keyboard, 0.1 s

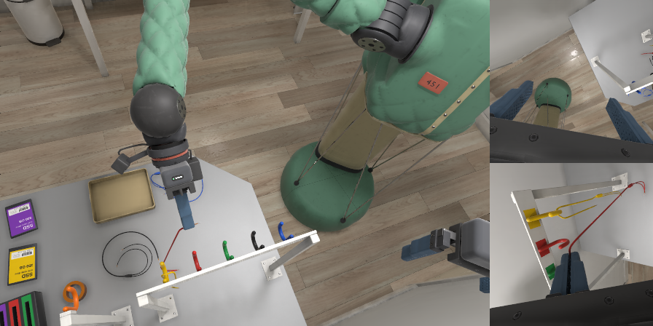R -33 579 161, 26 68 -69, -23 74 63, 2. L 355 433 64, 0 100 0, -94 0 35, 110. Camera 977, 11 89 44, 99 -13 0

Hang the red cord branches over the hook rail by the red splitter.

R> d1 r1 s2 x2
